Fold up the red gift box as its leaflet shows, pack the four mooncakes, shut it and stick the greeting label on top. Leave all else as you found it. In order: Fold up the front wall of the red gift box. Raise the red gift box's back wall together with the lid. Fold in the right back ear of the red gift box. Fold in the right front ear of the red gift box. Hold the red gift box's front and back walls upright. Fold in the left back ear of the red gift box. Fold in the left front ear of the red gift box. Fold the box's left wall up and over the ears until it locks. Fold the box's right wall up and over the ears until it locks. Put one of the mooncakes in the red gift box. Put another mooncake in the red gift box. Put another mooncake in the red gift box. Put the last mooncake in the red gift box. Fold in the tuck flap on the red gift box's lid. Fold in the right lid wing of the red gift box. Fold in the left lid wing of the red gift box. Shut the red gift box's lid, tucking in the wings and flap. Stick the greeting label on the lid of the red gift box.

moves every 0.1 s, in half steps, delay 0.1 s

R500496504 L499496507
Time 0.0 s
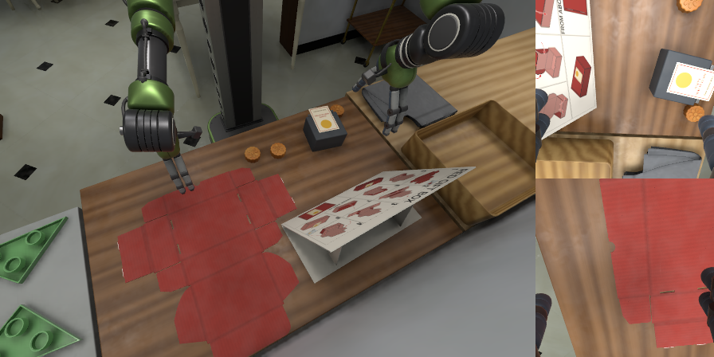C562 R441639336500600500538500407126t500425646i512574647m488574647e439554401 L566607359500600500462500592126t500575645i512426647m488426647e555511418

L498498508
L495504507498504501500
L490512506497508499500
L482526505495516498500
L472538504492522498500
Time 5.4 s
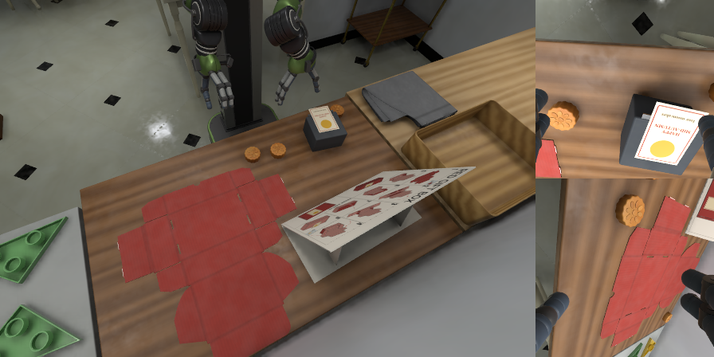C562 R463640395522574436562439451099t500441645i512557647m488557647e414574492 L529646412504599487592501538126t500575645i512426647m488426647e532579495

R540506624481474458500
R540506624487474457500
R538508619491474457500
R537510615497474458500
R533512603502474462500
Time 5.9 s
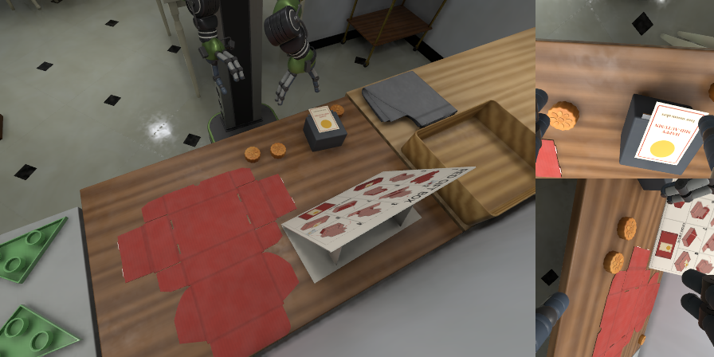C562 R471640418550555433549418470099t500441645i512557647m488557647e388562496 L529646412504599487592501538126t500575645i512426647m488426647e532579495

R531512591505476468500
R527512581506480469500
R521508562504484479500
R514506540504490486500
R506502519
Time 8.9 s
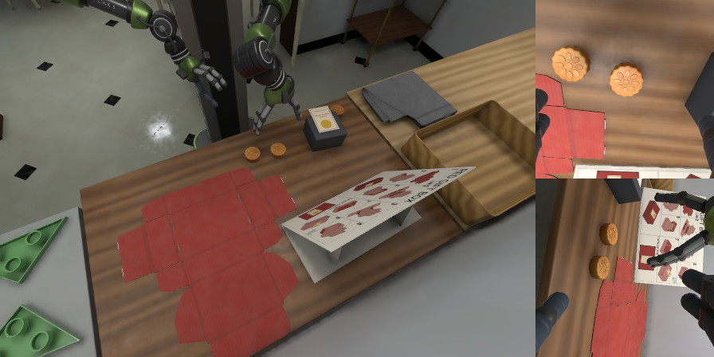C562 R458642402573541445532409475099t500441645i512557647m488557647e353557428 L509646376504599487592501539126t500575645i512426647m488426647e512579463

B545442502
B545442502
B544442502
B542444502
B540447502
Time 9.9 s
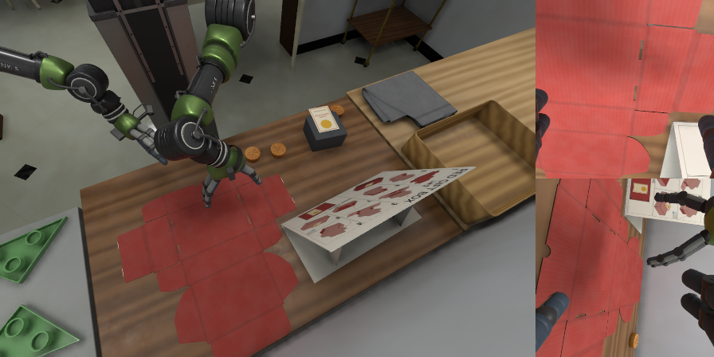C562 R426642343573541446533409475099t500441645i512557647m488557647e320557367 L477646318505599487592501540126t500575645i512426647m488426647e479579404

B514481501
B509489501
hold
hold
hold
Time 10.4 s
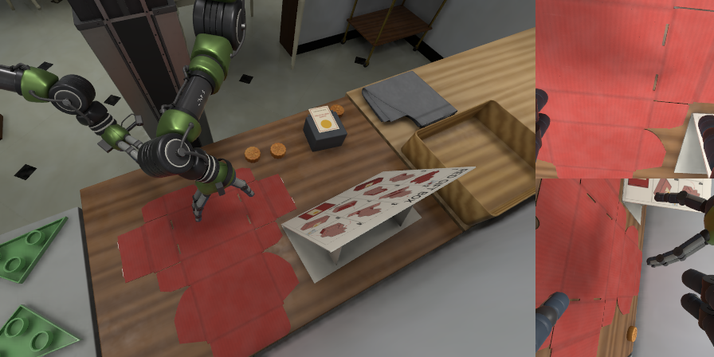C562 R422642336574541446533409475099t500441645i512557647m488557647e314557357 L473646311505599487591501541126t500575645i512426647m488426647e474579395

hold
hold
hold
hold
hold
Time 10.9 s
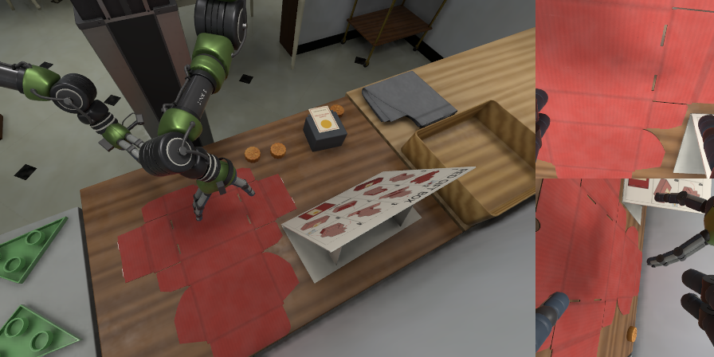C562 R422642336573541446533409476099t500441645i512557647m488557647e314557358 L473646311505599487591501541126t500575645i512426647m488426647e474579395

hold
hold
R502506503e500506500 L502506503e500506500
R501520502e500520500 L501520502e500520500
R501540502e500538500 L501540502e500538500
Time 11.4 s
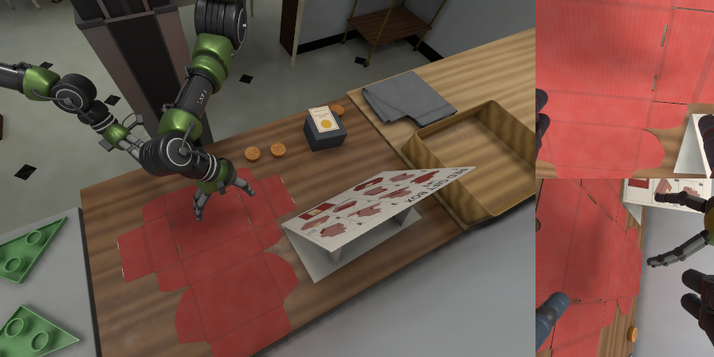C562 R422642336573541446533409476099t500441645i512557647m488557647e314557358 L473646311505599487591501541126t500575645i512426647m488426647e474579395

R501556502e503554501 L500556500e499550498
R501564502e504560500 L501564502e499556498
R501562502e503560501 L501562502e499558498
R501558502e500558500 L501558502e500558500
R501546502e496554500 L501546502e501558502
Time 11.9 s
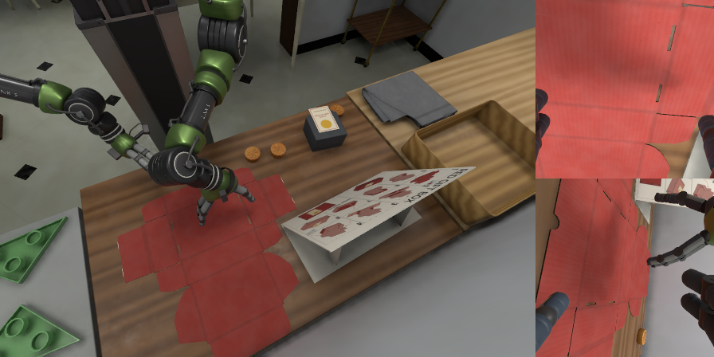C562 R422653336573541446533409476099t500441645i512557647m488557647e315566358 L473657311505599487591501541126t500575645i512426647m488426647e474588394

R501530502e496538500 L501530502e501542502
hold
hold
hold
hold
R498510501 L498520505
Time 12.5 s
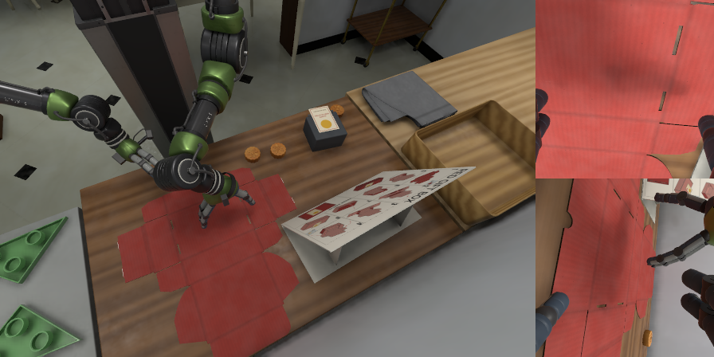C562 R422658336573541446533409476099t500441645i512557647m488557647e314573358 L473662311505599487591501541126t500575645i512426647m488426647e474595394

R496522500 L495542507
R493530499 L492560509
R493532499 L489566509
R493524499 L492564507
L496560505
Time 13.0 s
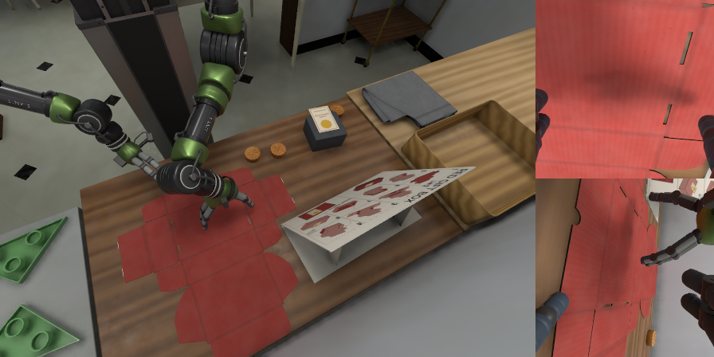C562 R421662336573541446533409476099t500441645i512557647m488557647e315574360 L472670312505599487591501541126t500575645i512426647m488426647e473595394

L499556503
L499552503
R501500502 L501538502
hold
Lt500498501
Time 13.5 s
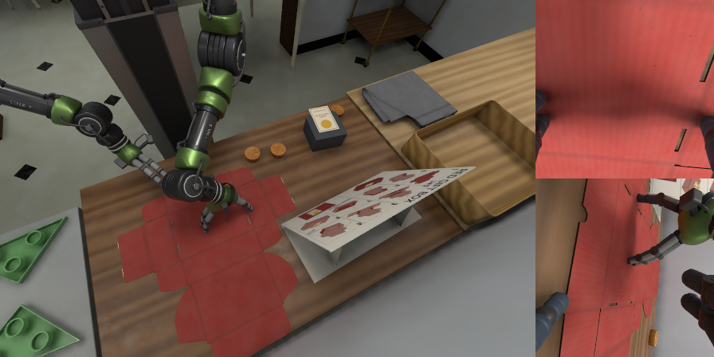C562 R420664336574541446533409476099t500441645i512557647m488557647e316574361 L471678312504599486591502540126t500577645i512425646m488426647e473594391

Li500502501
Lt500497501
Lt500496502
hold
hold
R504508495 Lt500495502i500503502
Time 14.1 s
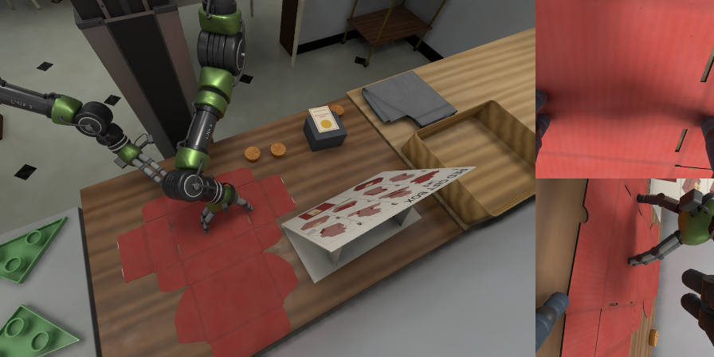C562 R420664336574541446533409476099t500441645i512557647m488557647e316575361 L471678312504599487591502540126t500577645i512425646m488426647e473594391

R506516490
R509520483 Lt500495502
R510516481 Lt500494503
R511508480 Li500504502
R511502480
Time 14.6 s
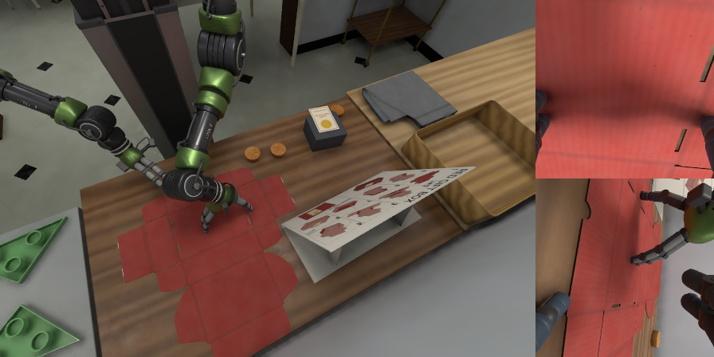C562 R421666334573541446533409476098t500443645i512557647m488557647e318576370 L471678312504599487591502540126t500577645i512425646m488426647e473595391

R509494483
R506486487t500497500 Lt500493503
R504478491500498500500 Li500505502
R502474492t500499500
R504470491
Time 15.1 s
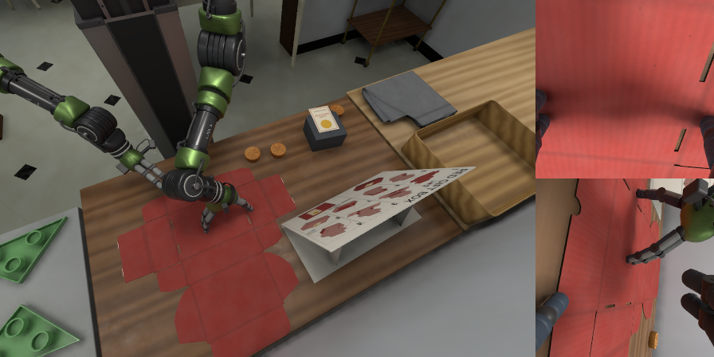C562 R422664332574541446533409476100t500441645i512557647m488557647e321576380 L471678312504599487591502541126t500576645i512425646m488426647e473595391

R506466487t500501500 Lt500492503
R510462481 Li500506502
R513458474
R516456468
R519456460 Lt500491503i500507502
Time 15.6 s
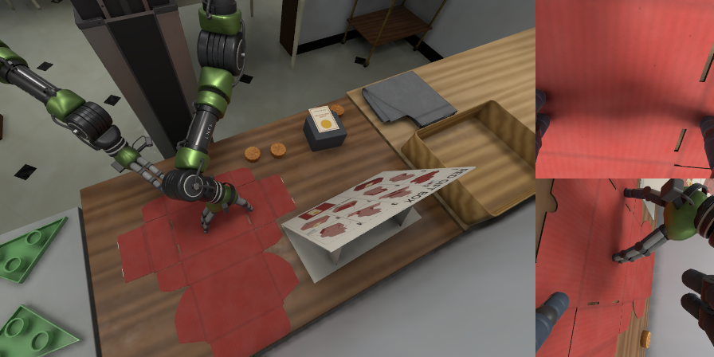C562 R423657329574541446533409476099t500441645i512557647m488557647e323575389 L471678312504599487591502541126t500576645i512424646m488426647e473595391

R523460450
R527466441 Li500508503
R532476434
R533490428
R534510426 Lt500490504i500509504
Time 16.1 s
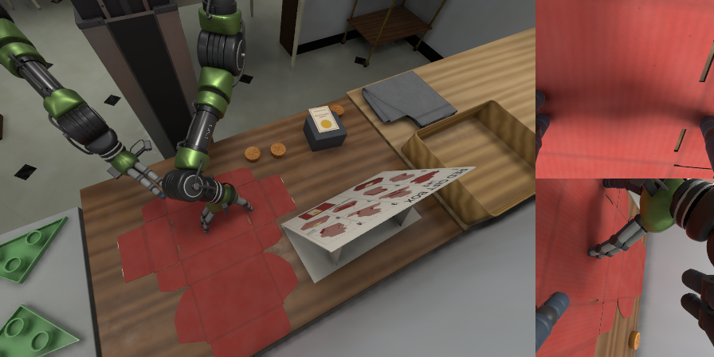C562 R428650320574541446533409476099t500442645i512557647m488557647e334578400 L471678312504599487591501541126t500576645i512424645m488426647e472594391

R531528429
R526544440 Li500510504
R521548451 Li500510504
R512538468 Li500511505
R506522483
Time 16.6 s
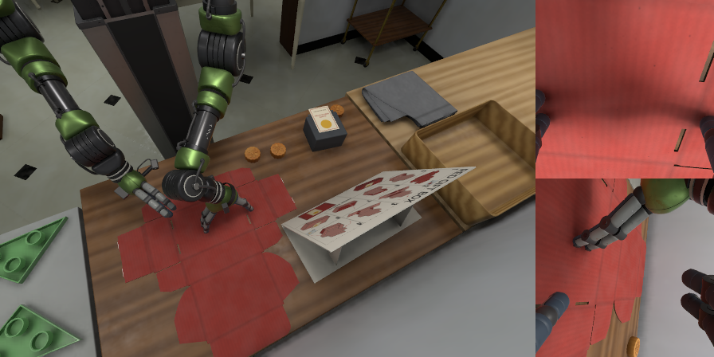C562 R433656308574541446533409476099t500442645i512557647m488557647e348585396 L471678312504599487591501541126t500576645i512424646m488426647e472594391

Lt500489505
R502504496 L500528504i500512504
Li500512504
hold
Lt500488504i500512504
hold
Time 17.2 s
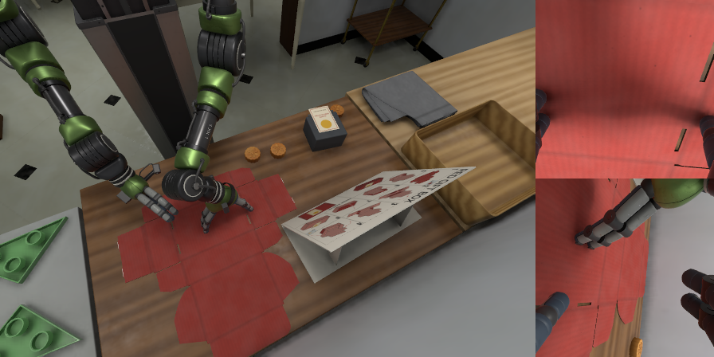C562 R434658307574541446533409476099t500442645i512557647m488557647e350586395 L471678312504599487591502541126t500576645i512425646m488426647e472594391

R502502496 Li500513504
R502502495
hold
Lt500487505i500514505
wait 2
R485504534 Li500515505
R469506571
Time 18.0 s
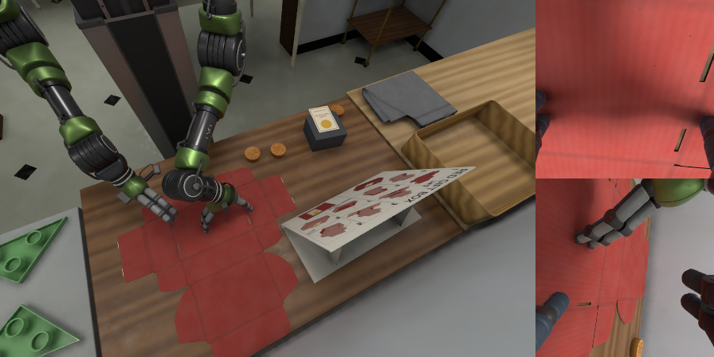C562 R434658306574541446533409476099t500442645i512557647m488557647e350586395 L471678312504599487591501541126t500576645i512425646m488426647e472594391

R455510604
R451510613 Lt500486504
R456512601 Lt500486505i500516506
R462514583
R469514568 Lt500486505i500517506
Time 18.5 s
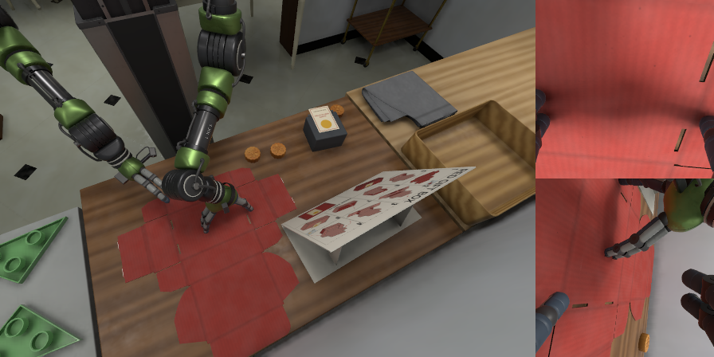C562 R426660323574541446533409476099t500442645i512557647m488557647e334579396 L471678312504599487591501541126t500576645i512424646m488426647e472594391

R476524555
R481534543
R491536521 Lt500485505i500517505
R499530503
R505520493 Li500518505
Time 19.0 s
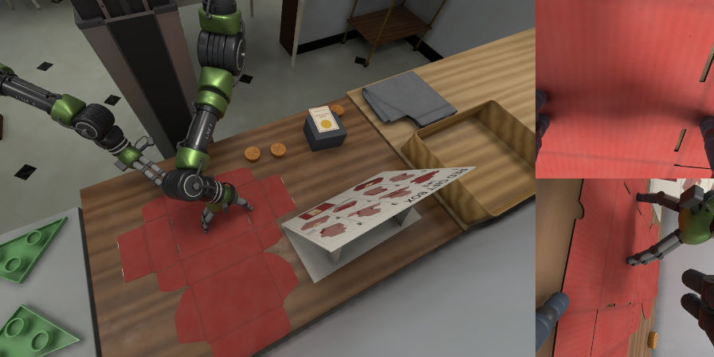C562 R421665335574541447533409476099t500442645i512557647m488557647e318575373 L471678312504599487591502541126t500576645i512425646m488426647e473595391

R505512493
Rt500498500
Lt500484505
Rt500495500 Li500519506
Rt500494499 Lt500484506
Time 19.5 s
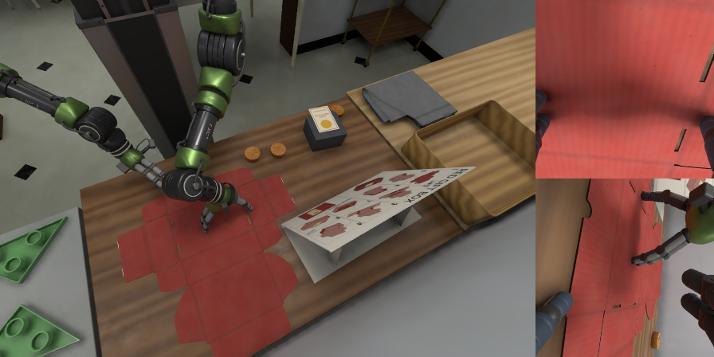C562 R421667334574541446533409476096t500445646i512557647m488557647e319576375 L471678312504599487591502541126t500576645i512425646m488426647e472594391

hold
R505504493t500493499
R506502487t500492499 Li500520506
R509502483 Lt500483506
R510502481t500491498
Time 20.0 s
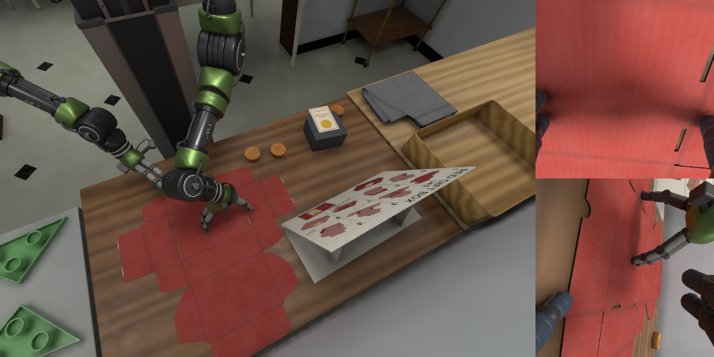C562 R422667333574541447533409476096t500444646i512557647m488557647e320576377 L471678312504599487591501541126t500576645i512425646m488426647e472594391

R508498482
R506494485t500491498 Li500521506
R503490489
R501488490
R501484490 Lt500483505
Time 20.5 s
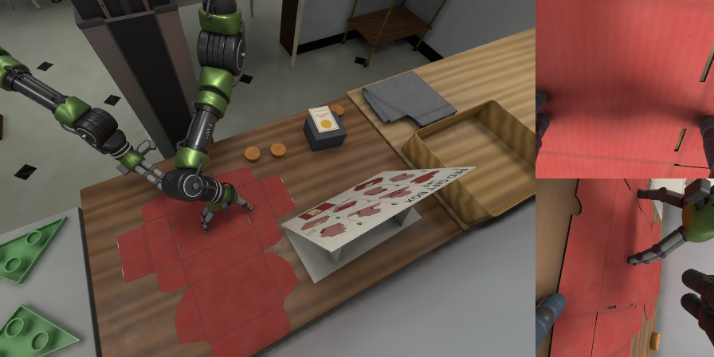C562 R423665332574541447533409475103t500438645i512557647m488557647e323577384 L471678312505599487591501541126t500576645i512425646m488426647e472594390

R502480492t500499500 Li500522506
R506476490t500501501 Lt500482505
R507474489t500504501 Li500522507
R507472484t500505501 Lt500482506i500523507
R509468483t500505501
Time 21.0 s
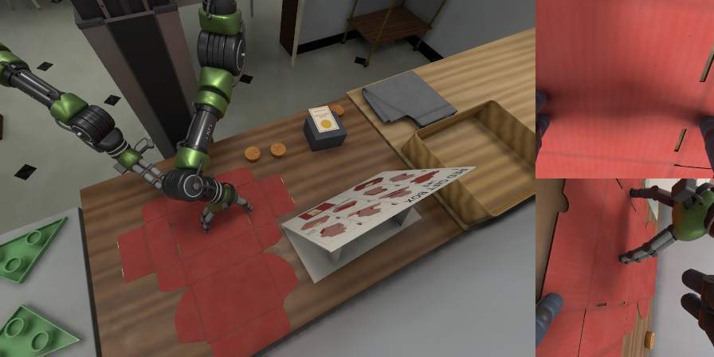C562 R423661330574541446533409476104t500437645i512557647m488557647e323576387 L471678312504599487591502541126t500575645i512425646m488426647e473595391

R507474484
hold
Li500524506
hold
hold
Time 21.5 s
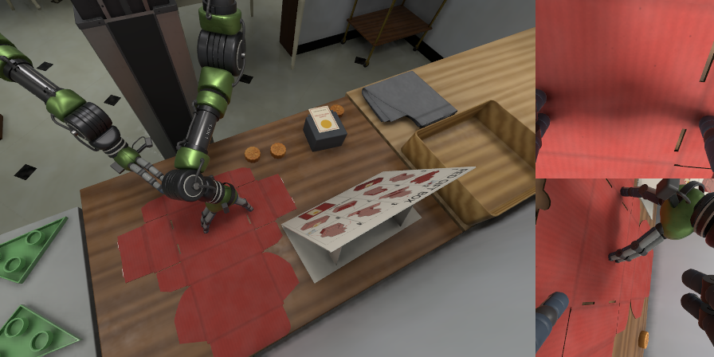C562 R424657328574541446533409476100t500441646i512557647m488557647e325575392 L471678312504599487591502541126t500576645i512425646m488426647e473594391

R497510506501510502500 Lt500481506
R494518513501518502500 Li500524507
R490524519500524500500 Lt500481507i500525507
R489526522499524498500
R489530525499522498500
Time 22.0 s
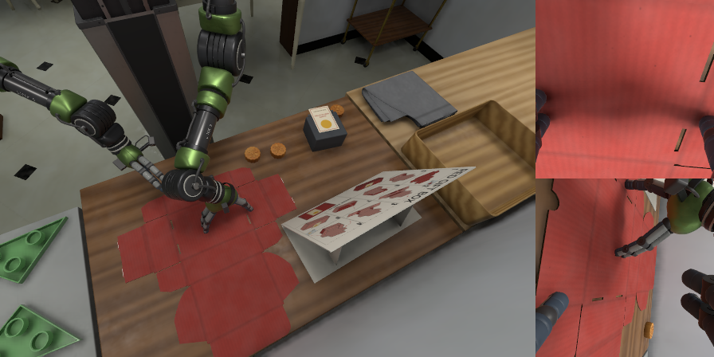C562 R422660331569542441532409473100t500441646i512557647m488557647e319575378 L471678312504599487591502541126t500576645i512425646m488426647e472594391

R489534522499518498500
R494536515 Lt500480506i500525507
R499532503
R507524492
R509514483 Li500526507
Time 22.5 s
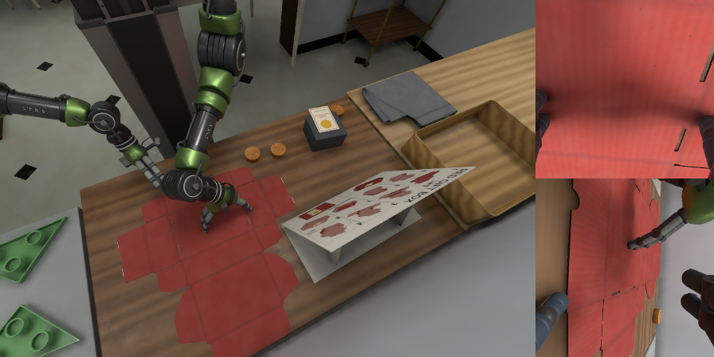C562 R421666334564540434528408471099t500441646i512557647m488557647e321578350 L471678312504599487591501541126t500575646i512425646m488426647e473595391

R510506481
R508504482 Li500527507
Rt500496499
Rt500495499
Rt500495499
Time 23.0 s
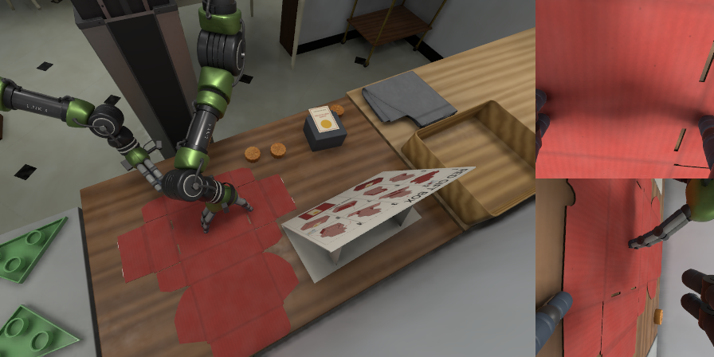C562 R422667332563541434528409470096t500444646i512557647m488557647e321579359 L471678312505599487591501541126t500575646i512425646m488426647e472594391

Rt500494499 Li500528507
Rt500494499
Rt500493499
R502504496504496507500
R505502497513492515500t500493499 Lt500480505i500529506
R506502499523490524500t500492499
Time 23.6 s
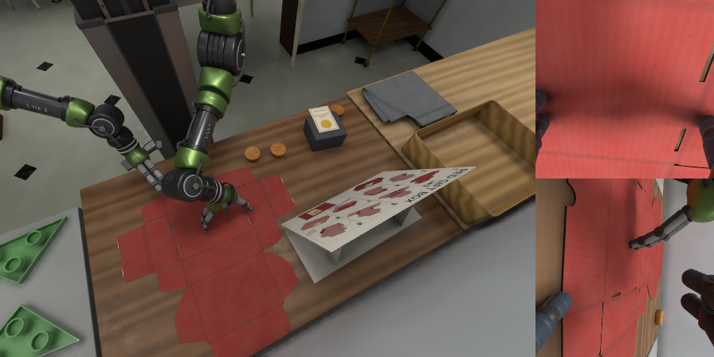C562 R422667331563543435530410470097t500444646i512557647m488557647e321579360 L471678312504599487591501541126t500575646i512425646m488426647e472594391

R509502500527490528500
R512506498531490531500t500491499 Lt500480506i500529507
R517510493532494532500t500491498
R518514487532496532500
R519518485532498532500 Lt500479507i500530507
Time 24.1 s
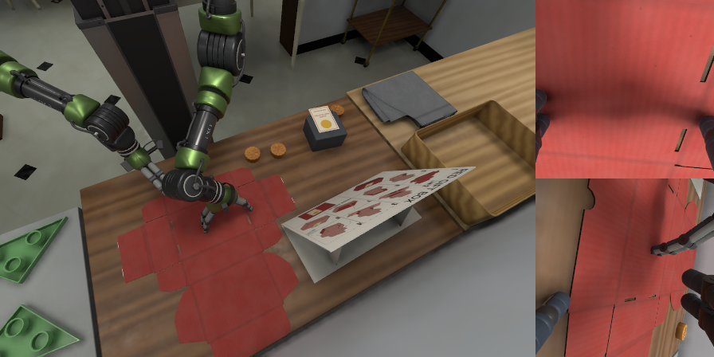C562 R424668331556564448548424457098t500442646i512557647m488557647e327581378 L471678312504599487591502541126t500576645i512425646m488426647e473594391

R516520484528498530500
R515522482523500524500
R512520484515500514500t500491498
R509516483 Lt500479507
R507514484 Li500531508
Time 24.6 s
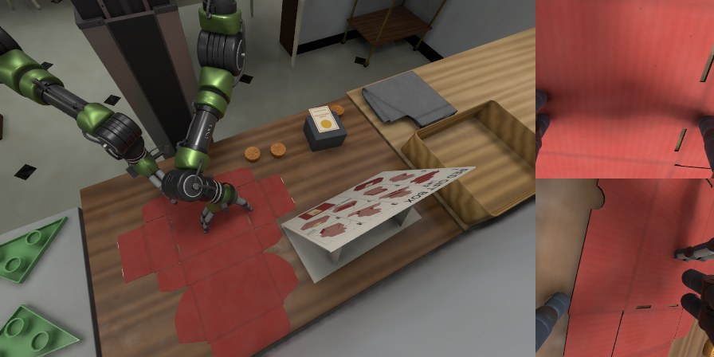C562 R426670329544581460560441446099t500442645i512557647m488557647e341587381 L471678312504599487591501541126t500575645i512425646m488426647e472594390

R506512483
R505506484
R503498485t500494500
R502490487 Li500532507
R503482489t500497501
